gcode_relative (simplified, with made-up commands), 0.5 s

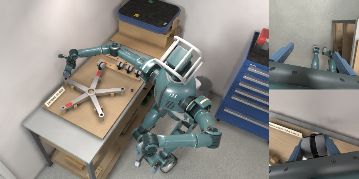R 443 -732 155, 34 -25 -91, -60 -80 -1, 52. L 508 261 368, 0 0 -100, 0 -100 0, 110. Base. Camera 895 559 1476, -44 -48 -76, -77 64 5

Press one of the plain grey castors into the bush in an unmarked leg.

T1 G91 G1 X1.8 Y-1.9 Z-21.0 A0.0 B0.0 C0.0 S42.9
